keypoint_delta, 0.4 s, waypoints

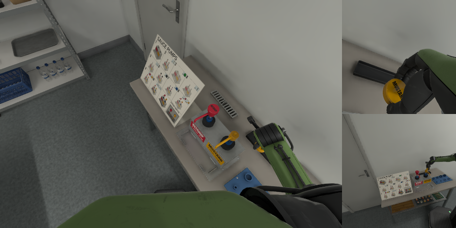R 394 683 237, -5 100 -2, 96 6 27, 47, tips 15 16 125, 24 78 126, 6 77 126, -10 41 64. Base. Camera 878, 0 87 50, 100 0 0

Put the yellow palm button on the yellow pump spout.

R436431539528503477493497523t500502500i500500500m500497499r500500500
